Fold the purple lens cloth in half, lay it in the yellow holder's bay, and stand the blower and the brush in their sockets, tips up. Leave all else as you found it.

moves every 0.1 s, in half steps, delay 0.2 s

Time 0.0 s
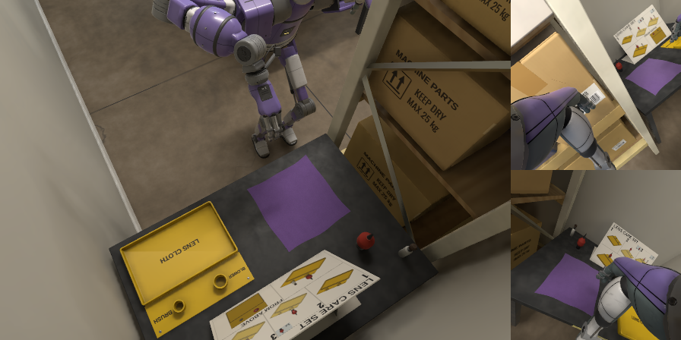C564 R506715398500600500541500409096t515488623i521606624m504606625r487607622e434664464 L580689473500600500458500591096t515512623i521394624m504394625r487393622e637664520

hold
B500499501
B500497502
B499494505
B498490507
B498487510
B498484512
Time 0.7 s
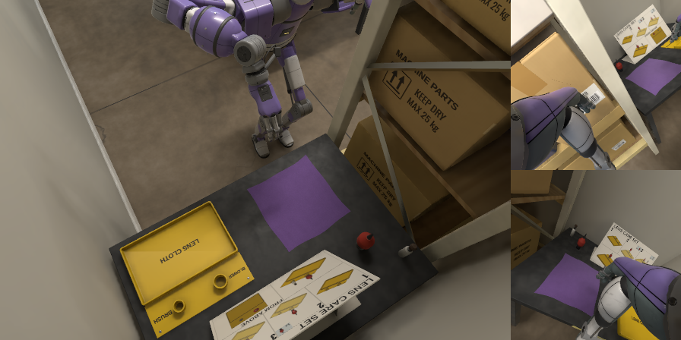C564 R506715397500600500542500409096t515488623i521606624m504606625r487607622e433664463 L579689473500600500458500591096t515512623i521394624m504394625r487393622e637664520

B497481514
B497478517
B497475519
B496473520
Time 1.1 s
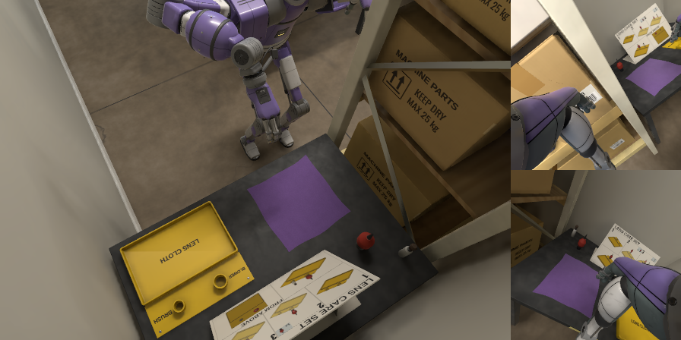C564 R505715395500600500545500411096t515488623i521606624m504606625r487607622e430664458 L575689473500600500455500589096t515512623i521394624m504394625r487393622e631664522

B496470522
B496469524
B495466526
B495465526
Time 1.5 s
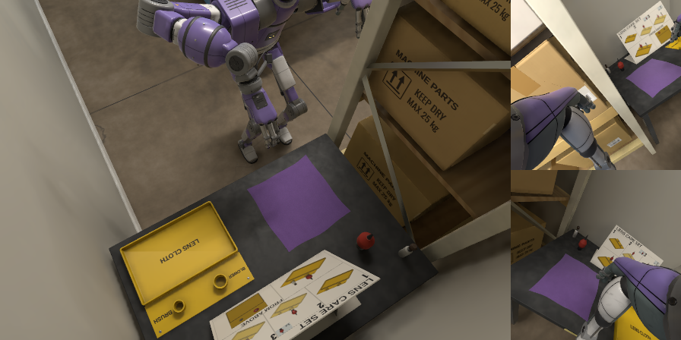C564 R502715391500600500550500414096t515488623i521606624m504606625r487607622e424664449 L568689473500600500449500586096t515512623i521394624m504394625r487393622e621664525

B495463528
B495461529
B495460530
B495461530
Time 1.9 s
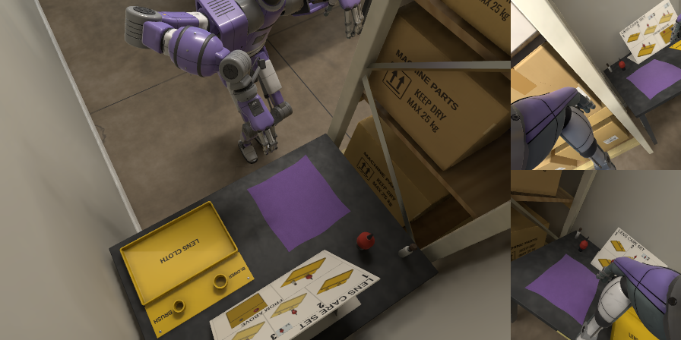C564 R500715385500600500557500418096t515488623i521606624m504606625r487607622e417664437 L559689473500600500443500582096t515512623i521394624m504394625r487393622e608664528

B495460531
B495460531
B495459531
B495459531
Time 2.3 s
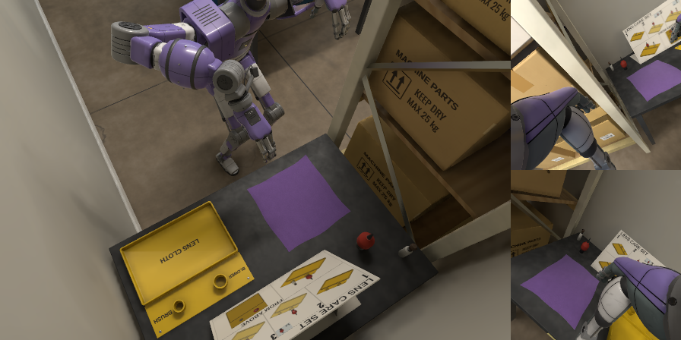C564 R498715378500600500564500423096t515488623i521606624m504606625r487607622e411664423 L549689471500600500436500577096t515512623i521394624m504394625r487393622e592664531

B495460529
B495462528
B495463528
B495464527
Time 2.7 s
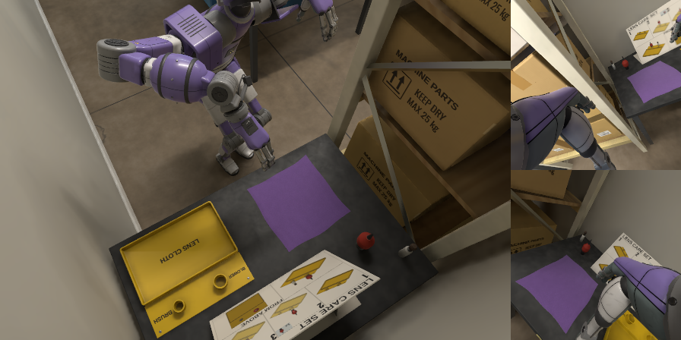C564 R496715371500600500571500429096t515488623i521606624m504606625r487607622e406664407 L539689467500600500429500571096t515512623i521394624m504394625r487393622e577664531

B495465527
B496467525
B496469524
B496472521
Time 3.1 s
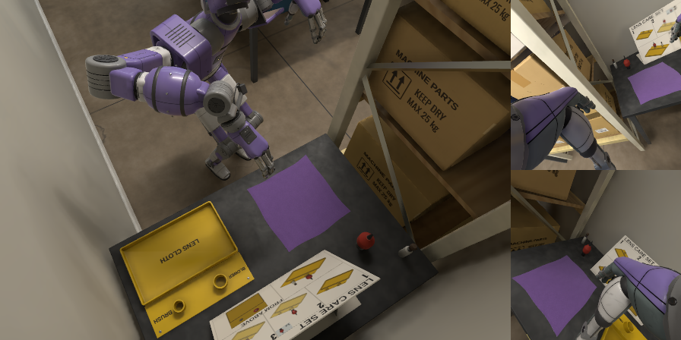C564 R495715365500600500576500435096t515488623i521606624m504606625r487607622e402664394 L530689464500600500424500565096t515512623i521394624m504394625r487393622e562664531

B496475519
B497477518
B498480515
B498482513
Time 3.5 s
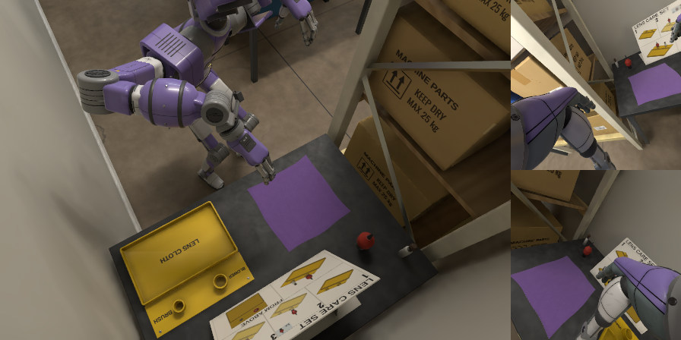C564 R495715360500600500580500440096t515488623i521606624m504606625r487607622e400664382 L523689461500600500420500559096t515512623i521394624m504394625r487393622e551664530

B498486511
B498489509
B498492506
B499495503
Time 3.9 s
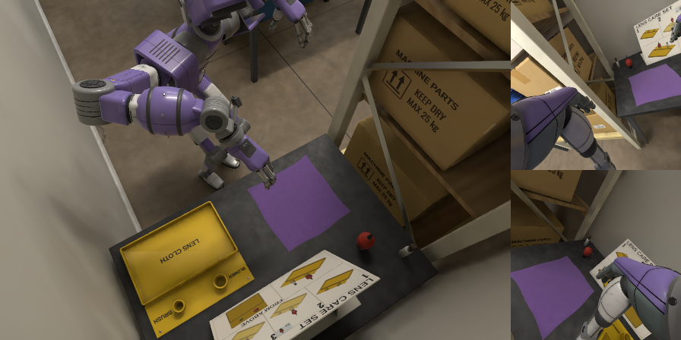C564 R495715356500600500583500444096t515488623i521606624m504606625r487607622e399664375 L519689459500600500417500556096t515512623i521394624m504394625r487393622e544664529

hold
hold
hold
hold
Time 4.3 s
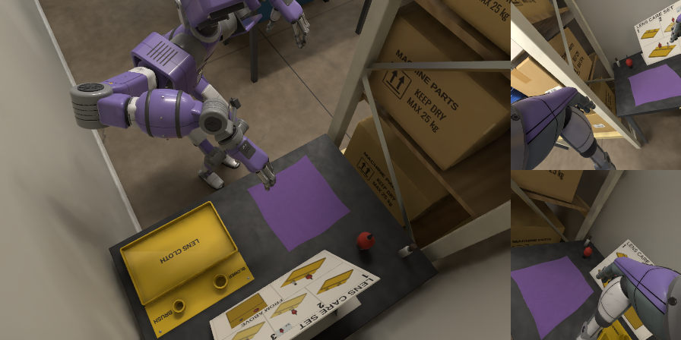C564 R495715355500600500583500445096t515488623i521606624m504606625r487607622e399664373 L518689458500600500417500555096t515512623i521394624m504394625r487393622e542664528

hold
hold
hold
R500506497500502500500t500504501i500497501m500496500r500496500 L505510488500502500500t500497501i500503501m500504500r500504500
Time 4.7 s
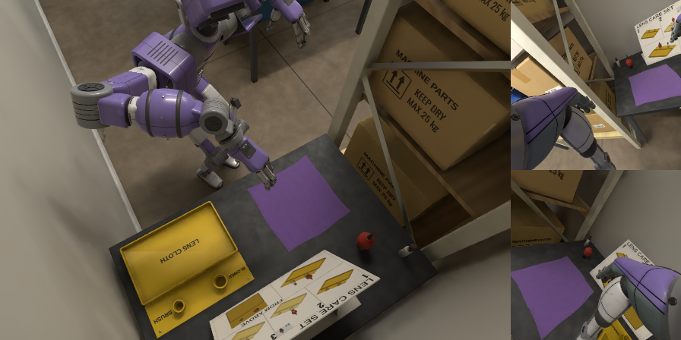C564 R495715355500600500583500445096t515488623i521606624m504606625r487607622e399664373 L518689458500600500417500555096t515512623i521394624m504394625r487393622e542664528

R502514493500504500500t500509501i500491501m500491500r500491500 L510522469500504500500t500491501i500509501m500509500r500510500
R502528487500506500500t500511501i500489501m500488500r500488500 L519540446500508500500t500488501i500511501m500512500r500512500
R504540483500510500500t500512500i500488500m500488500r500488500 L527554425500510500500t500488500i500512500m500512500r500512500
R507546481500512500500t500512500i500489500m500488500r500488500 L530564413500510500500t500489500i500511500m500512500r500512500
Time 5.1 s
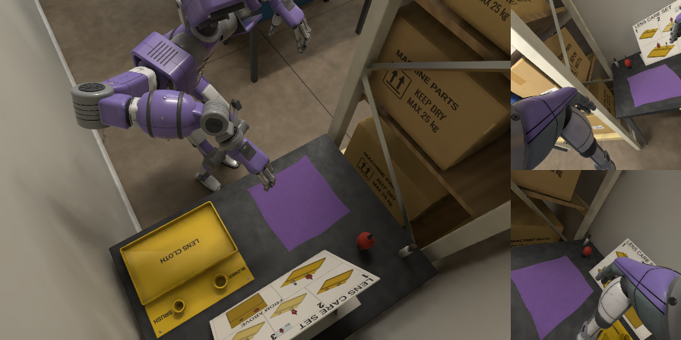C564 R495717354500600500582500443091t515494624i521599626m504600625r488600622e399664373 L519692454500600500418500557091t515506624i521401626m504400625r488400622e543665526

R508548482500512500500t500512500i500489500m500488500r500488500 L530568407500512500500t500488500i500511500m500512500r500512500
R511550482500512500500t500514500i500488500m500488500r500488500 L529568405499512498500t500486500i500512500m500512500r500512500
R514552485500512500500t500506500i500494500m500493500r500494500 L529568403497512500500t500494500i500506500m500507500r500506500e512536441
R515550487500512500500t500505500i500498500m500499500r500496500 L529568403497512500500t500495500i500502500m500501500r500505500
